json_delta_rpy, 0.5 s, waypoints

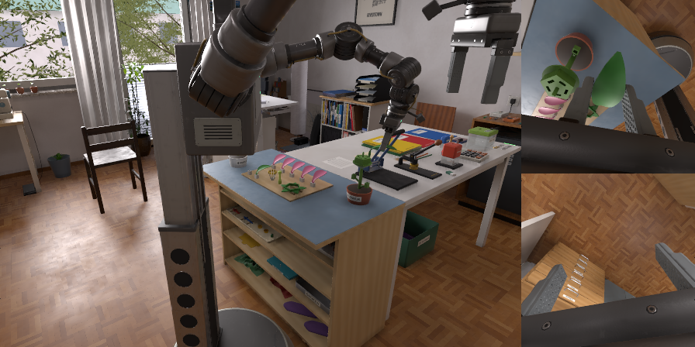R 532 -344 590, 0 0 -100, 0 100 0, 110. L 595 268 298, -19 9 -98, -47 -88 1, 35. Base. Camera 196 -957 681, -6 92 -38, 100 5 -2

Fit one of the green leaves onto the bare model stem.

{"right": {"position": {"x": -0.2, "y": -0.3, "z": 0.1}}, "left": {"position": {"x": 34.6, "y": 39.1, "z": -42.8}, "rotation": {"roll": 0.0, "pitch": -1.4, "yaw": -17.4}, "grip": 0.29}}
